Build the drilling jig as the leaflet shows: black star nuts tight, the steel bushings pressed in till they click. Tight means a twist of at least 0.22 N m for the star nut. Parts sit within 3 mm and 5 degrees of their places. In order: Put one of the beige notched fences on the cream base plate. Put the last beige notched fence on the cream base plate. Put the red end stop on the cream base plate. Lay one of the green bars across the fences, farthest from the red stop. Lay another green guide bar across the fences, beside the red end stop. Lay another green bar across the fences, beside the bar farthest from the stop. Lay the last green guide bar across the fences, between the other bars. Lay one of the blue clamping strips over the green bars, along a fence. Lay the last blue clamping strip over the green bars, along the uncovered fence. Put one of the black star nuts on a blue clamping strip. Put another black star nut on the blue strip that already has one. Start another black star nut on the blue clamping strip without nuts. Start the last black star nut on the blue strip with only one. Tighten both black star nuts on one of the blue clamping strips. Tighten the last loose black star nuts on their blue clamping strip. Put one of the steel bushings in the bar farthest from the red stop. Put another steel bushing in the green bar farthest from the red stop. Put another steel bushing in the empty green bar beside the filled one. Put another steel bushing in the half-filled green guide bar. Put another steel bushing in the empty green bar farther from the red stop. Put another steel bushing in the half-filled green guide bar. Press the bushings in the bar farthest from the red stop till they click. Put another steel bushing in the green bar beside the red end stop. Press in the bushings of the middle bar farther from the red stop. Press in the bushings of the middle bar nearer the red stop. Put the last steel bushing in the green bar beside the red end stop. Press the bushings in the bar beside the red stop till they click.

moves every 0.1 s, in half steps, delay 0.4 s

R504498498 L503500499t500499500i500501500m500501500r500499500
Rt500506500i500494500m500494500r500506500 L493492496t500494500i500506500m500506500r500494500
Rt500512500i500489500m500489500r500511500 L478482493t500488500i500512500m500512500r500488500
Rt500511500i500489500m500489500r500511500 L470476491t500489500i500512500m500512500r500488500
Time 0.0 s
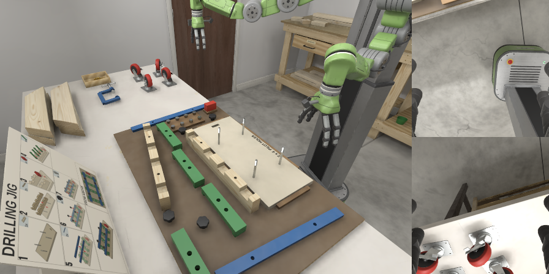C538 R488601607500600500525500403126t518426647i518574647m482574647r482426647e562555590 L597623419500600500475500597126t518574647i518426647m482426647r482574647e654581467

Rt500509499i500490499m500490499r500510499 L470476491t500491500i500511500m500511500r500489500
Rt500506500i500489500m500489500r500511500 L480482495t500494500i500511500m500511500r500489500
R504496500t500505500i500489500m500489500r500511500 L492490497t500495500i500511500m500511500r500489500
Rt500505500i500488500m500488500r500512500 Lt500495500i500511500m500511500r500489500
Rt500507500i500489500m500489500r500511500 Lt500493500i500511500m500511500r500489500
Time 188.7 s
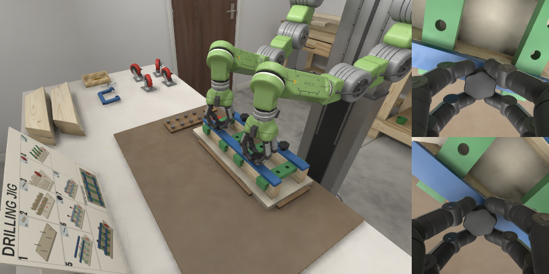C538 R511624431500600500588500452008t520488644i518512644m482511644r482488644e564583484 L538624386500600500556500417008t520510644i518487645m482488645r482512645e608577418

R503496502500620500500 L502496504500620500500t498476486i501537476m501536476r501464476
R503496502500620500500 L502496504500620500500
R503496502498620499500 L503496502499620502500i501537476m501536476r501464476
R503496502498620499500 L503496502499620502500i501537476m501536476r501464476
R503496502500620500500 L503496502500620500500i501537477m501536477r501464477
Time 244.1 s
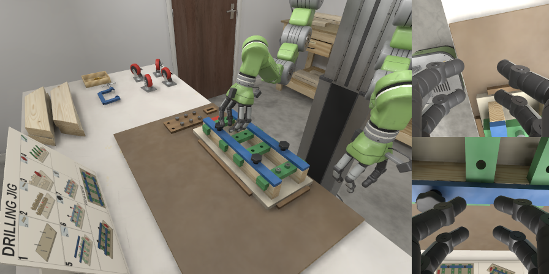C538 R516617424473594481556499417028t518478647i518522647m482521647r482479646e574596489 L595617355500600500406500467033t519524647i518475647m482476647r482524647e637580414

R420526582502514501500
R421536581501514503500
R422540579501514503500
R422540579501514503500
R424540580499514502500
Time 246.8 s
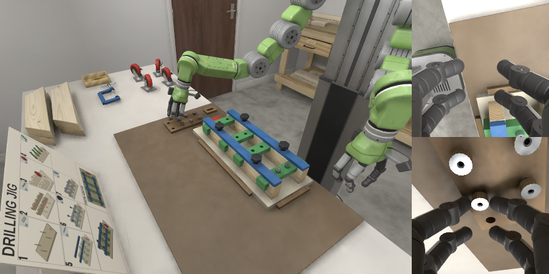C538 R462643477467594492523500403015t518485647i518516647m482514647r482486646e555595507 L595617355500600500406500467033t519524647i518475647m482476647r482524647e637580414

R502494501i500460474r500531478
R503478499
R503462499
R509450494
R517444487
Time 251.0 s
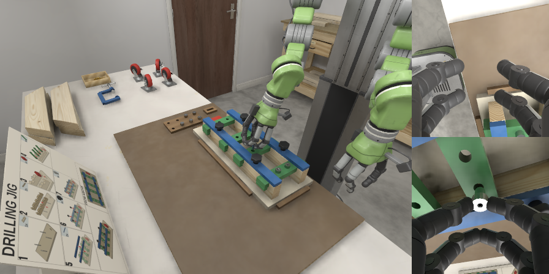C538 R536623403467594492523500403010t518487645i518513645m482504642r482495642e584593475 L595617355500600500406500467033t519524647i518475647m482476647r482524647e637580414

R501508503
hold
hold
hold
R502502504t500516493i500478491m500483491r500517491
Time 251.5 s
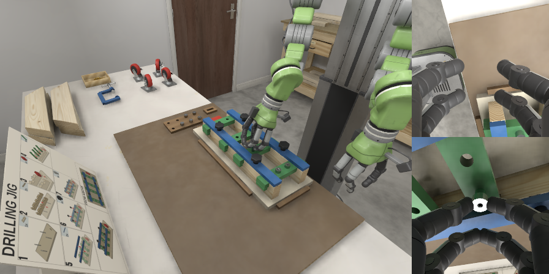C538 R536626403467594492523500403010t518487645i518513645m482504642r482495642e584594476 L595617355500600500406500467033t519524647i518475647m482476647r482524647e637580414

R502504504t500499500i500499500m500499500r500501500
R501504503i500501500m500501500r500499500
Rt500498500m500501500r500499500
Rt500499499i500501499m500501499r500499499
Rt500498499i500502499m500502499r500498499
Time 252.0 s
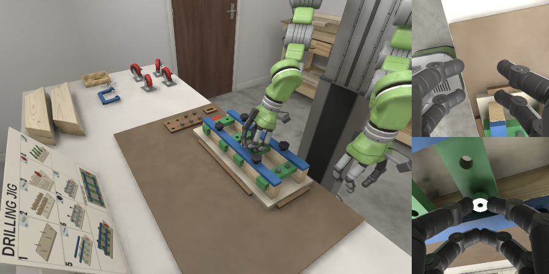C538 R536627403467594492523500403012t518487646i518514646m482505643r482494643e584594476 L595617355500600500406500467033t519524647i518475647m482476647r482524647e637580414

Rt500495500i500505500m500509501r500492501
Rt500495501i500506501m500511503r500490503
Ri500503501m500511503r500490503
R501496503i500502501m500508503r500493502
R500480504
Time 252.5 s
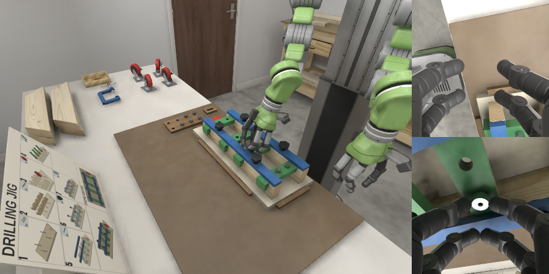C538 R536627403467594492523500403019t518482645i518518645m482509642r482490643e584594476 L595617355500600500406500467033t519524647i518475647m482476647r482524647e637580414

R494462510r500498501
R471460532
R446468554502500501500
R427480570m500501500r500499500
R418484577500498500500
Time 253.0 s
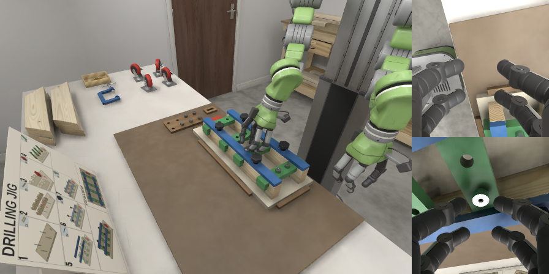C538 R535624404467594492523500403027t518479646i518522646m482521646r482480646e584593476 L595617355500600500406500467033t519524647i518475647m482476647r482524647e637580414

R418488581500498500500
R419488580
R420490578502500501500
R420492578
R420502578
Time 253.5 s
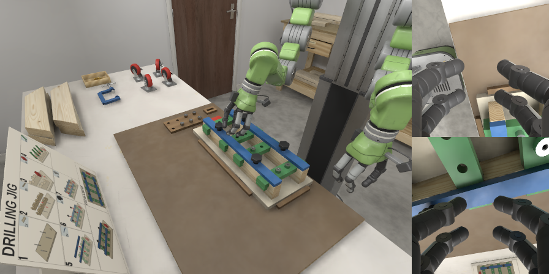C538 R517618421467594491524500403027t518479646i518522646m482521646r482478646e576594483 L595617355500600500406500467033t519524647i518475647m482476647r482524647e637580414

R421516576502498501500
R422530575
R425542574
R426548572
R426548572
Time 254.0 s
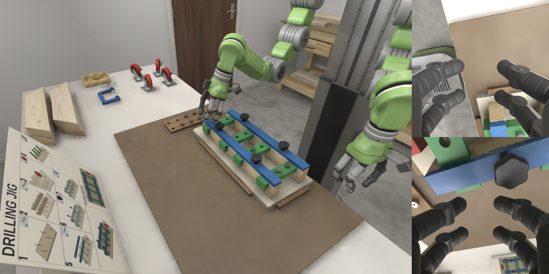C538 R496619440467594492525501403027t518479646i518522646m482522646r482478646e568595491 L595617355500600500406500467033t519524647i518475647m482476647r482524647e637580414

R429546571
R432546566
R447552552501498503500
R469552532
R488542516
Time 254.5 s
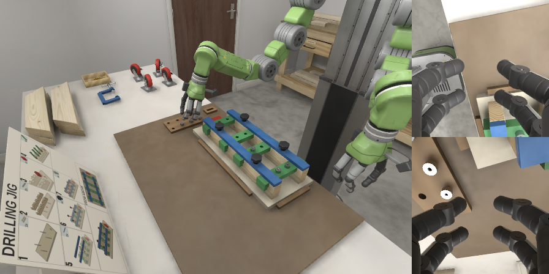C538 R476630459467594492526501403027t518479646i518522646m482522646r482478646e561596499 L595617355500600500406500467033t519524647i518475647m482476647r482524647e637580414

R500530504
R503516499
hold
hold
hold
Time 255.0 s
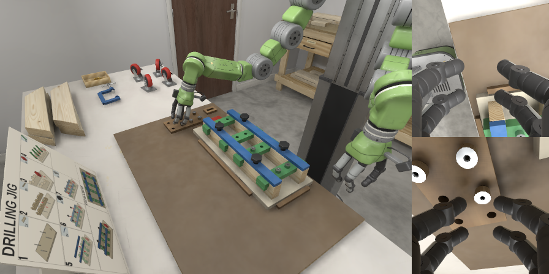C538 R468642467467594492526501404027t518479646i518522646m482522646r482478646e558596503 L595617355500600500406500467033t519524647i518475647m482476647r482524647e637580414

R502498501498504499500t500505500i500495500m500495500r500505500
R502498501496508500500t500510500i500489500m500489500r500511500
Rt500503499i500494498m500494498r500506498
Rt500513495i500480492m500480492r500520492
Rt500524487i500466480m500467481r500533481
Rt500530482i500460474m500463475r500537475
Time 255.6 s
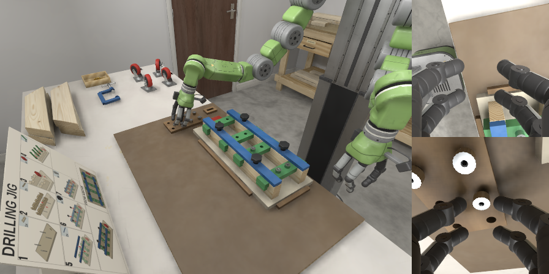C538 R468643466467594492525501403022t518481646i518520647m482520646r482480646e559597503 L595617355500600500406500467033t519524647i518475647m482476647r482524647e637580414

Rt500529483i500461475m500470479r500530479
R502494501
R502478501r500530480
R503460499
R511450493
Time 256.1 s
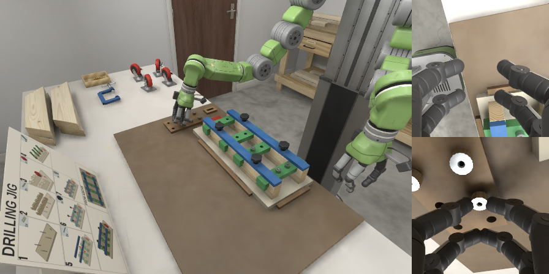C538 R468643466466594492523500403010t518487645i518513645m482505641r482495642e559597503 L595617355500600500406500467033t519524647i518475647m482476647r482524647e637580414

R526446483
R546440467
R567436451
R577436442501500498500
R581438439
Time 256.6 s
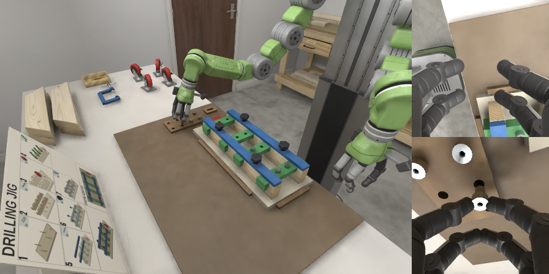C538 R469635465466594492523500403010t518487645i518513645m482505642r482495642e559596502 L595617355500600500406500467033t519524647i518475647m482476647r482524647e637580414

R585446437
R589458434
R591466434
R592472432
R594484430
